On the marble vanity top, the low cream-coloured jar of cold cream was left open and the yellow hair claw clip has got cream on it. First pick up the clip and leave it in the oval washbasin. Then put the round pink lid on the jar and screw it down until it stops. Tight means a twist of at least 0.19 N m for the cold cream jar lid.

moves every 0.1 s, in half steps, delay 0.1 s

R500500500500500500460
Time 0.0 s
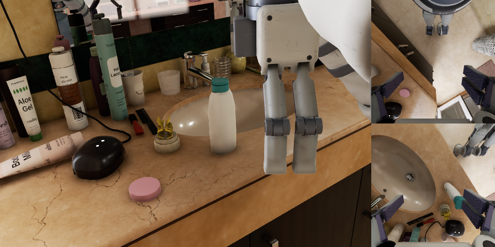C526 R529546440500600500487500401120e536512377 L522550333500600500487500401120e521512269

R494502501500496500460
R484504502500488500460
R470508503500478500500
R458510506500470500500
R452512507500464500460
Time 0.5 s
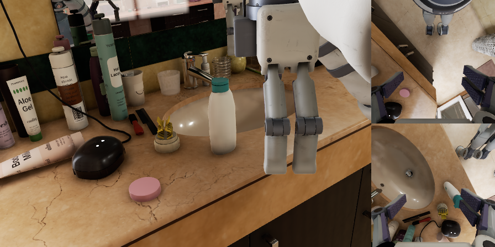C526 R524547440500600500498500400103e536512377 L522550333500600500487500401120e521512269

R450512505500462502473
R450512505500462502500
R450512505500464502500e490514519
R450512507500464502500
R450512507500464502500
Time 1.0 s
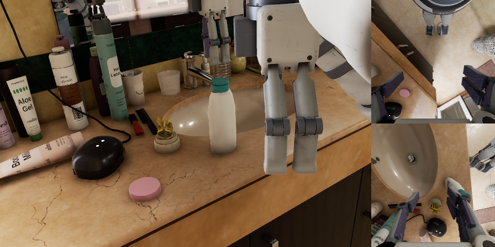C526 R511550441501600500531500405064e535514382 L522550333500600500487500401120e521513269

R450512505500462502500
R453516501500462500500
R454518498500462500500
R458520497500462502500
R459520493500462502500
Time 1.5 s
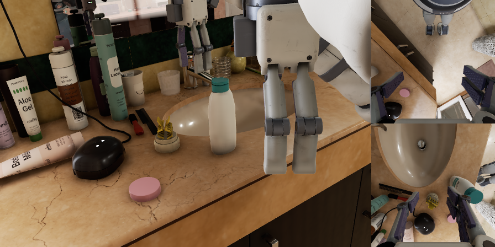C526 R498555442501600500563499423064e532519388 L522550333500600500487500401120e521513269

R461524491500464502500
R464526488500464502500
R468528485500464502500e483514489
R469528480500464500500
R470532476500462500500
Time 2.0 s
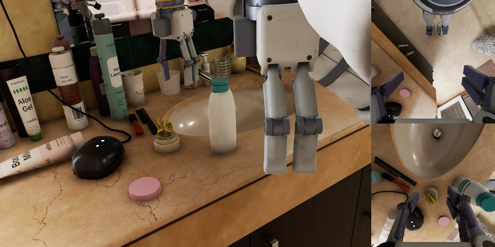C526 R490561439500600500583500445064e530522388 L522550333500600500487500401120e521513269

R472532476500462500500
R475536473500462500500
R475536473500464500500
R475536471500464502500
R478530476500468502500
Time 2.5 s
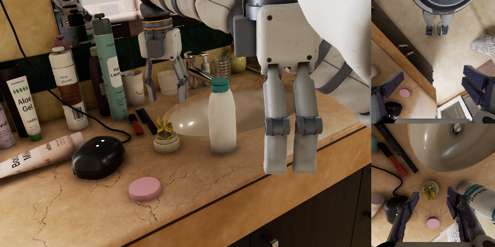C526 R483570432501600500597500476064e526525382 L522550333500600500487500401120e521513269

R483522481500474500500
R491514490498486500500
R497510495498494500500
hold
R500502500
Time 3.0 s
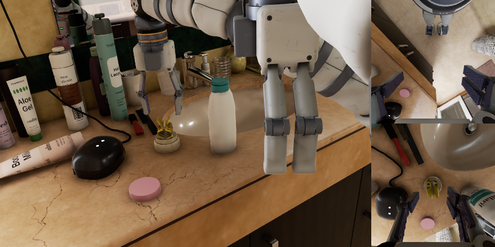C526 R480575428500600500600500492064e525525379 L522550333500600500487500401120e521513269

Re495506497
hold
hold
R500502500500500500488
R500512500
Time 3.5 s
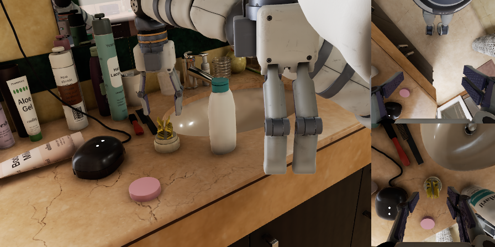C526 R480575428500600500600500492064e524526378 L522550333500600500487500401120e521513269

R500526500500498500500
R498544498500496500500
R498558498502496500500
R498552498502496500500
R500536498
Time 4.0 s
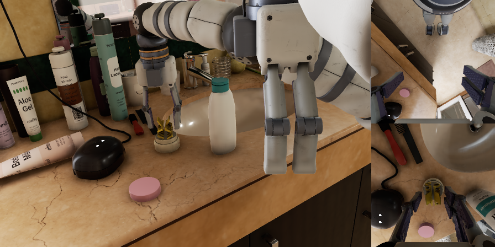C526 R480585428500600500600500494052e523528376 L522550333500600500487500401120e521512269

R500516500500498500500
hold
hold
R500500500500500500481
hold
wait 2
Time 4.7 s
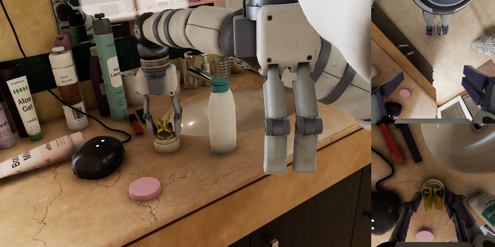C526 R480588428500600500600500495052e522529375 L522550333500600500487500401120e521512269

hold
hold
hold
R502490502
R505478505
R522474524500502500500e507490513
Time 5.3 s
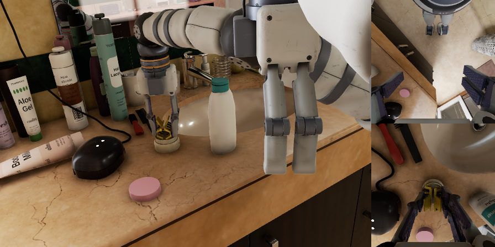C526 R480588428500600500600500495037e522529376 L522550333500600500487500401120e521513269

R543478544e509488522
R562488566500504500500e514486534
R573500578500504500500e518486543
R579504584500504500500e521488548
R578504583500504500500e522492552
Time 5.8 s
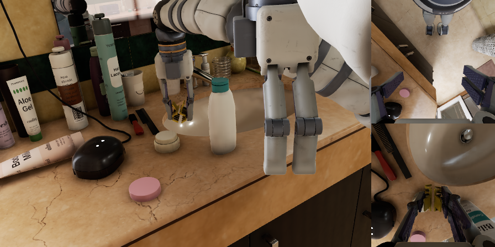C526 R491583441500600500600500493037e525526383 L522550333500600500487500401120e521513269

R580506582502504500500e522496559
R578506583502504500500e526500560
R579504584502504500500
R581504584502504498500
R578508583502504500500
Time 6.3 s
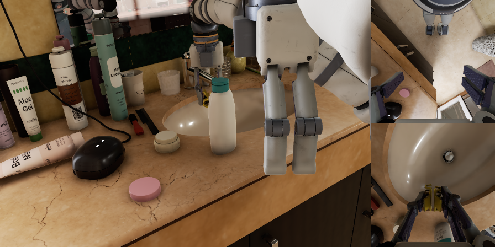C526 R512585463500600499599500489037e532525398 L522550333500600500487500401120e521513269

R576512581502506500500
R574528580e538528569
R570548574502504500500e533538564
R558572563502506500500e525546556
R547588551502506500500e519550547
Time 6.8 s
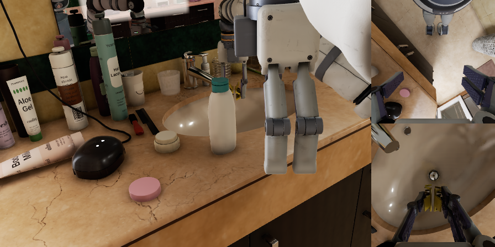C526 R531590483500600499599500486037e543531417 L522550333500600500487500401120e521512269

R536598539502504500500e513552538
R528604533502504502500e510554533
R523604528502504502500
R520598524502504502500
R514582517
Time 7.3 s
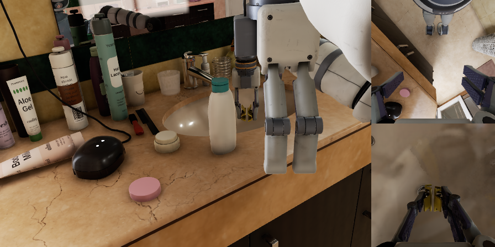C526 R541615493500600499598500481037e547545428 L522550333500600500487500401120e521512269

R507564511
R501546504502502500500
R500532502
R500516500
R500506500
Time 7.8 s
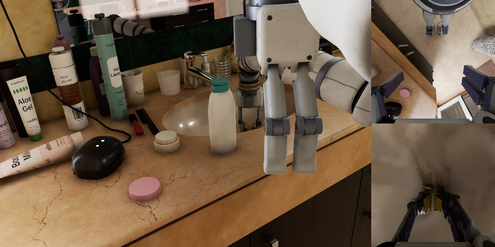C526 R543631496501600500598499479037e549554431 L522550333500600500487500401120e521512269

hold
hold
R498502500
R498504500500500500513
hold
hold
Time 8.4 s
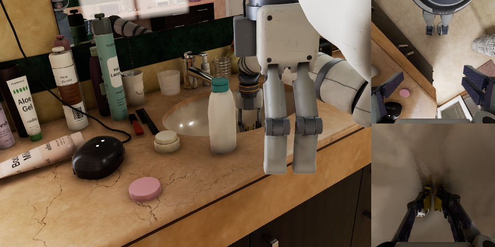C526 R543632496500600500598500480037e549555431 L522550333500600500487500401120e521512269

hold
hold
hold
hold
R500490500
R500476500
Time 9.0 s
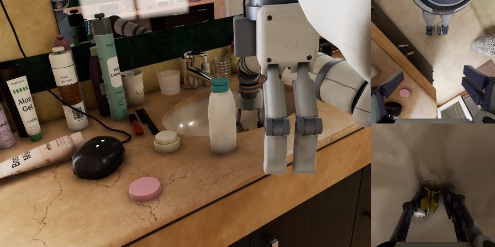C526 R543632496500600500598500480050e549555431 L522550333500600500487500401120e521512269

R500450498
R499436496
R500454498
R500482500e517480504
Re533478511
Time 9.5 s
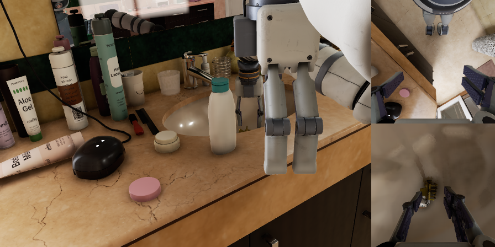C526 R543621496500600501598500480050e549548430 L522550333500600500487500401120e521512269

Re538478514
Re533484511
R497488497500500500529e528480506
R487450489498498500500
R477412481500496500500
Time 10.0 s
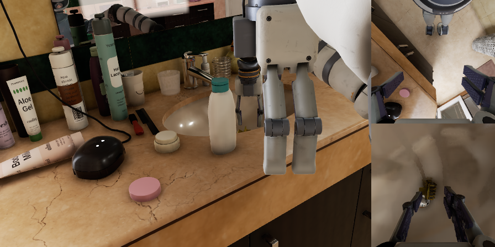C526 R542617495500600500598500480050e558541432 L522550333500600500487500401120e521513269

R472394476500496500500
R469394472500496500500
R466398469498496498500
R459406462498496498500
R444418453498494500500
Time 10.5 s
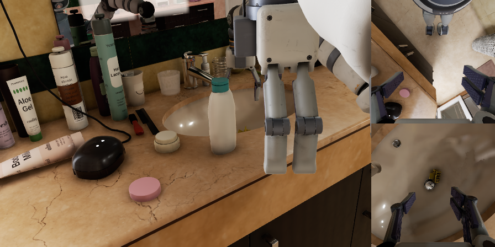C526 R535593489500600500599500483079e556529425 L522550333500600500487500401120e521513269

R433434441498492500500
R423458434500490500500
R418478429500490498500e455478449
R416492427498490498500e451488450
R416498427498490500500e456492453
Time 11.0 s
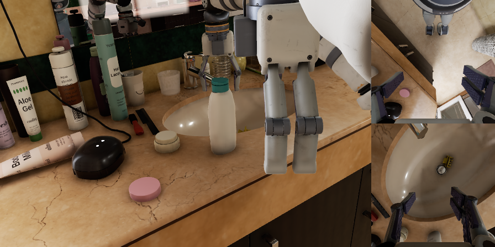C526 R516581473501600501600499491079e549521414 L522550333500600500487500401120e521513269

R413502426498490502500e461496456
R415502425498490500500e462504458
R419502422498490500500
R422502419498490500500
R427504414498490502500
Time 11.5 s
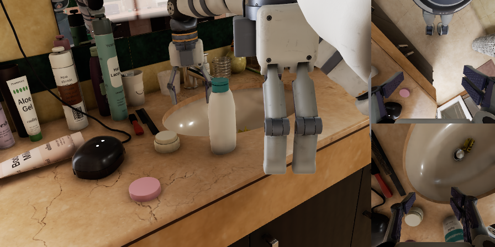C526 R495581453501600500600499500079e538520402 L522550333500600500487500401120e521513269

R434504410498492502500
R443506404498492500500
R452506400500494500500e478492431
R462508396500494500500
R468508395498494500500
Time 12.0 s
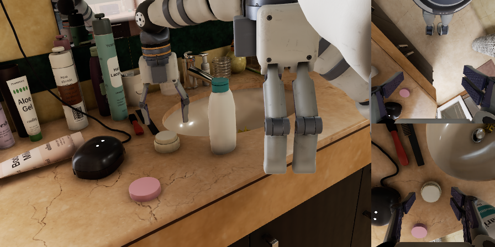C526 R479583425500600501600500507079e531518383 L522550333500600500487500401120e521512269

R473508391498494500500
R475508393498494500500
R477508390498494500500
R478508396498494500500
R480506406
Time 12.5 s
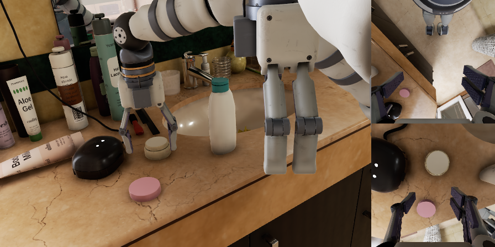C526 R473585397500600501599500512079e532516366 L522550333500600500487500401120e521512269

R484506422498496500500
R489504445
R495504468
R497504486
R497504497
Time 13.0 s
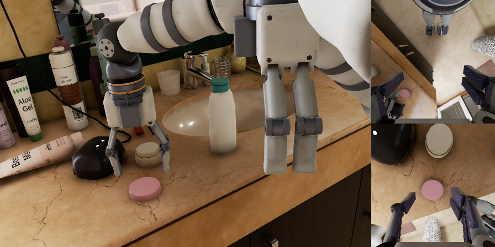C526 R471586385500600500599500514079e532516359 L522550333500600500487500401120e521512269

R498502500500498500500
hold
hold
R500510502
R500522500
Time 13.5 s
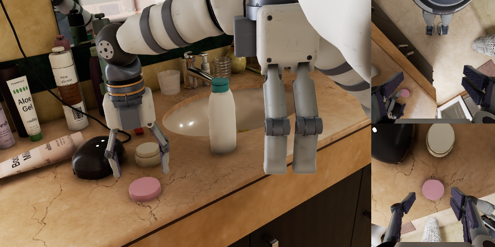C526 R470587385500600500599500515079e532517359 L522550333500600500487500401120e521512269

R500538500e494506508
R500546500e492508508
R500540500
R500528498
R500514498
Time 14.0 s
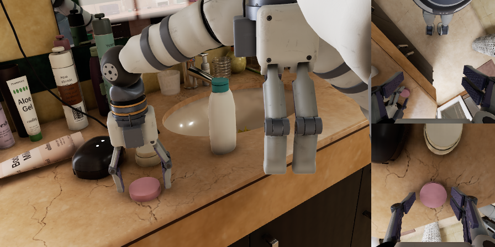C526 R470597385500600500599500515079e530519360 L522550333500600500487500401120e521513269

hold
hold
R500500500500500500461
hold
hold
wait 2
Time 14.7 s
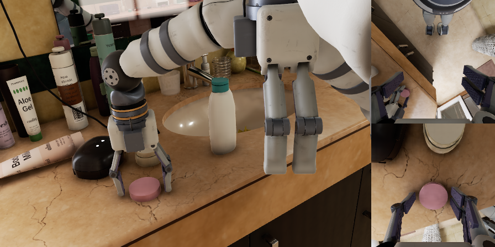C526 R470597385500600500599500515066e530519360 L522550333500600500487500401120e521513269

hold
R500494500
R500484500
R499464506
R500444516
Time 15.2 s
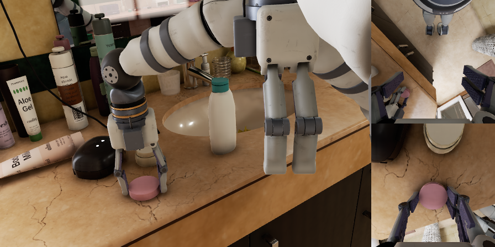C526 R470596385500600500599500515060e530518360 L522550333500600500487500401120e521513269

R500444543
R501464578
R502486596
R499498595
R500502572e485518540
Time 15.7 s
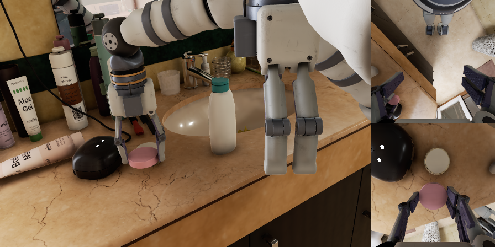C526 R470585398500600500599500515060e531517370 L522550333500600500487500401120e521513269

R501504547e491512525
R500504527
R499506513
R500506502
R500504498
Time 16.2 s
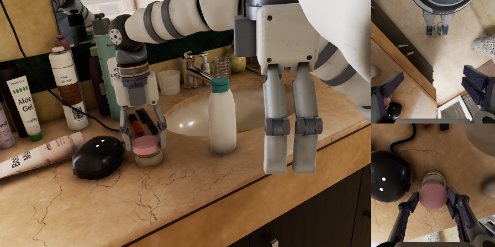C526 R470587410500600500599500515060e529520378 L522550333500600500487500401120e521512269

R500502498
hold
hold
hold
R499500506
R499500513
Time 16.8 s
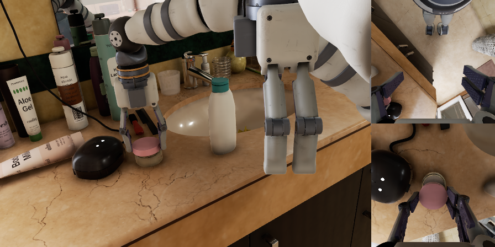C526 R470587410500600500599500515060e529520378 L522550333500600500487500401120e521512269

R501504520
R500510525
R498512519
R499512506
R500510500
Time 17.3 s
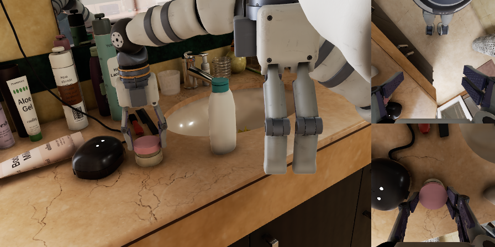C526 R470589414500600500599500515060e528522381 L522550333500600500487500401120e521512269

R498506498
R500504500
R502504500
hold
R500502502
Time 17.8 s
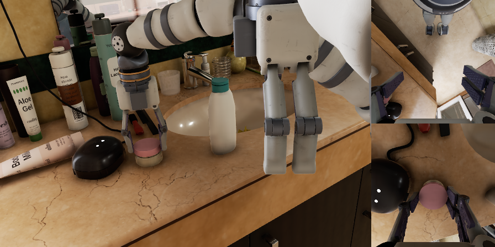C526 R470590414500600500599500515060e528522381 L522550333500600500487500401120e521512269

hold
R500502500
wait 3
R500508500
R500514500500504500500
R500516500500524500500
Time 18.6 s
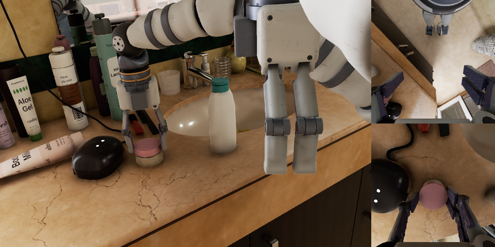C526 R470590414500600500599500514060e528522381 L522550333500600500487500401120e521512269

R500518500500550500500
R500518500500578500500
R500520500500596500500e485514479
R500520500500606500500e482518475
R498522500500608500500
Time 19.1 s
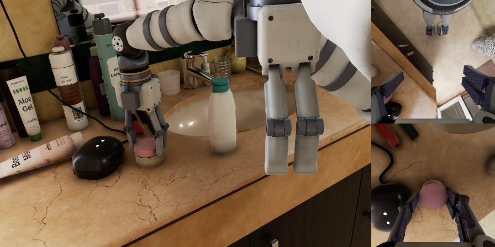C526 R470590414500600500590500457060e526523379 L522550333500600500487500401120e521512269

R498522500500608500500
R498524500500606500500
R498524500500606500500
R498526500500606500500
R498526500500608500500e484522477
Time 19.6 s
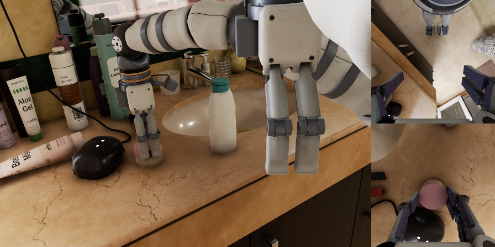C526 R470590414500600500518500402060e524526375 L522550333500600500487500401120e521513269

R498528500500608500500
R498528500500608498500
R498530500498606498500
R498530500498606498500
R498532500498608498500
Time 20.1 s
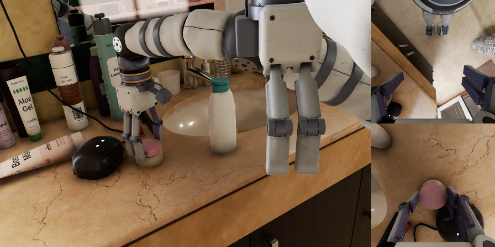C526 R470591414499600501424500435060e521530371 L522550333500600500487500401120e521512269

R498532500498608498500e485528487
R498534500498608498500
R498534500498608498500
R498536500498608498500
R498536500498608498500
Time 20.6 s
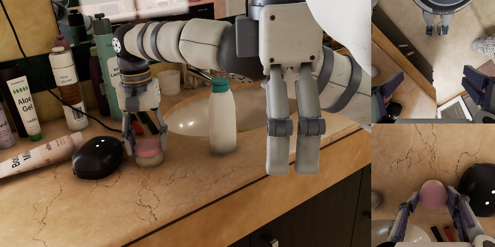C526 R470591414499600501403499524060e519533368 L522550333500600500487500401120e521512269

R498536500498608498500e488528491
R498538500498608498500e488528491
R498538500498608498500e488530491
R498538500498600498500
R498538500498594498500
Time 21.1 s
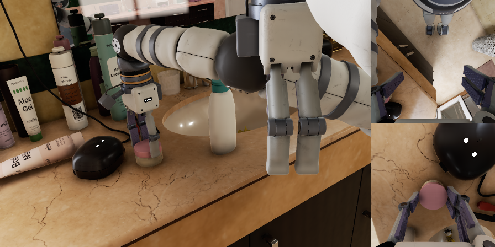C526 R470591414499600501453498588061e518536367 L522550333500600500487500401120e521513269

R498538500496586499500
R498536500496576499500
R498536500498564498500
R500536500498550498500
R500536500498530498500
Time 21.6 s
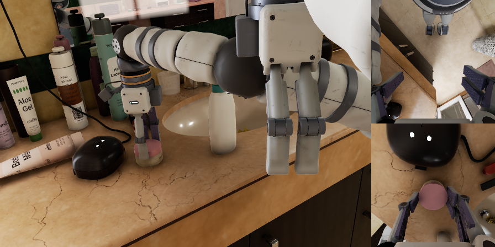C526 R470591415499600502517499599060e518538366 L522550333500600500487500401120e521513269

hold
R498536498495506497500
hold
hold
R498538498498508498500
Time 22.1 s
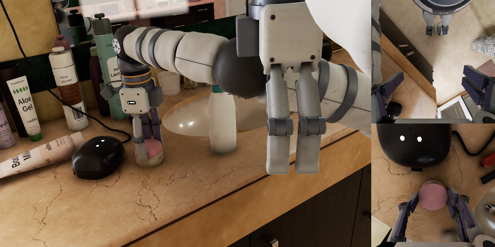C526 R470591415499600501525499597060e518538366 L523550333500600500487500401120e521513269

R498542498498516498500
R498542498496522499500
R498542500495524497500
R498538500498518498500
hold
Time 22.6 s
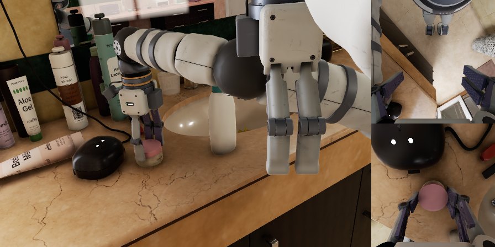C526 R470592414499600501538500592060e517539366 L523550333500600500487500401120e521513269

hold
R498520500e493514497
R498506500499502496519
R498502500
hold
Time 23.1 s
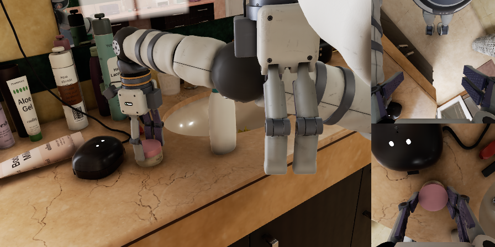C526 R470592414500600500539500592060e517539366 L522550333500600500487500401120e521513269

hold
hold
hold
hold
Re503488505
